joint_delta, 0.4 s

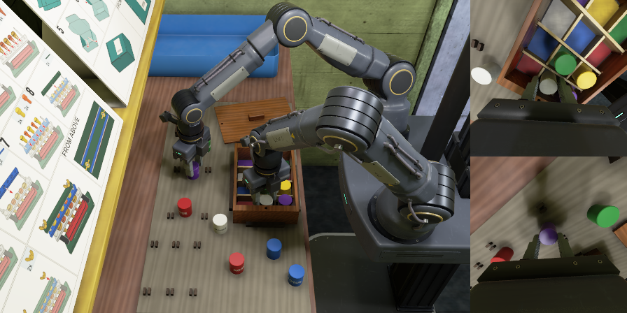R joints -18 63 -2 64 -20 61 58, 589 -38 59, 0 0 -100, -50 -87 0, 35. L joints -10 40 14 113 -42 44 -3, 395 76 65, 0 0 -100, -86 -50 0, 41. Torso joints 509. Base. Camera 453 840 1050, 2 -68 -73, -100 -2 0

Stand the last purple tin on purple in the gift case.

R503493511499491510505466 L504466519489532542481500 B500500500
